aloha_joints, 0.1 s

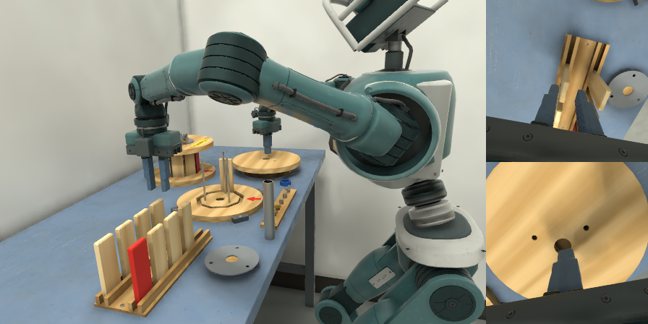R joints 98 72 -99 103 -88 88 -121, 433 -382 80, 0 0 -100, -47 -88 0, 0. L joints 123 40 -125 87 -64 80 127, 514 253 161, 1 0 -100, -100 0 -1, 25. Torso joints 327. Base. Camera 81 904 424, 32 -91 -28, -95 -32 -5
[2.152, 0.700, -2.179, 1.512, -1.123, 1.403, 2.211, 0.23, 1.718, 1.252, -1.732, 1.791, -1.532, 1.544, -2.118, 0.00, 0.327, 0.000, 0.000, 0.000]

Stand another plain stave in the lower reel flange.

[2.120, 0.701, -2.187, 1.523, -1.140, 1.367, 2.220, 0.23, 1.719, 1.252, -1.731, 1.792, -1.532, 1.544, -2.118, 0.00, 0.327, 0.000, 0.000, 0.000]
